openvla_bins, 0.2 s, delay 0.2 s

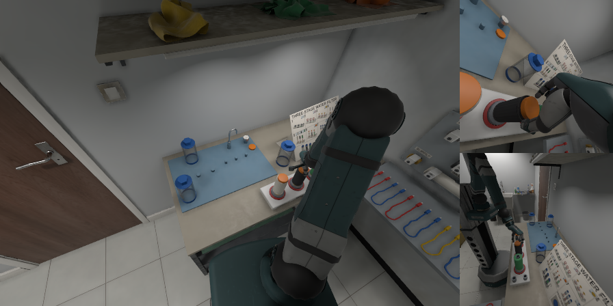R 365 73 878, 26 66 71, 12 -75 65, 37, tips 15 11 124, 15 83 125, 7 44 69. Base. Head -10 49. Camera 893, 0 -66 -75

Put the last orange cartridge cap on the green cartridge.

128 124 124 128 128 128 98 128 128 128 128 128 128 128 128 128 128 128 128 128 128
